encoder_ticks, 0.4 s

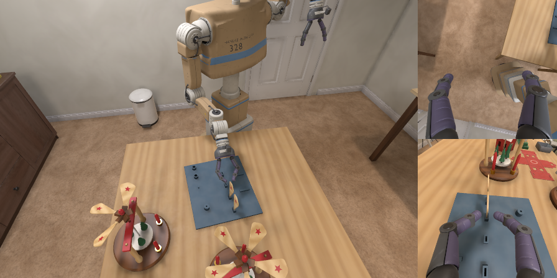R joints 0 3 3 91 22 -37 89, 485 -428 105, 73 -37 -57, -41 -91 6, 22, tips 0 -19 146, 0 19 147. L joints 6 137 26 143 -46 30 -109, 290 302 459, 33 -11 -94, -23 -97 3, 126, tips 0 75 146, 0 -74 147. Torso joints 599. Base. Camera 882 -809 920, -57 40 -71, 61 80 -3
2048,2085,2086,3085,2293,1631,3059,22,0,-19,146,0,19,147,2119,3601,2341,3680,1519,2387,810,126,0,75,146,0,-74,147,599,0,0,2048

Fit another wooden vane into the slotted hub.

2062,2088,2091,3057,2282,1642,3067,22,0,-19,146,0,19,147,2118,3601,2341,3680,1519,2387,810,126,0,75,146,0,-74,147,599,0,0,2048
